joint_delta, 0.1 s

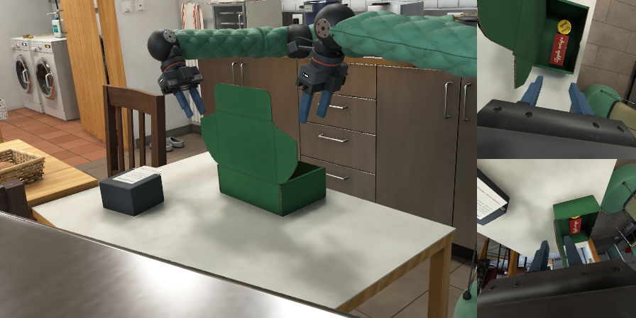R joints 91 57 -84 65 123 -94 -86, 888 -525 214, -7 57 -82, -99 -13 0, 30. L joints 93 16 -81 93 -86 79 -5, 760 -194 235, 5 -33 -94, -99 -13 -1, 52. Torso joints 508. Camera 1503 698 529, -49 -81 -32, -84 54 -8

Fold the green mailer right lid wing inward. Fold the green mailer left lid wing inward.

R499499500498500499498500 L493524516473516500450496
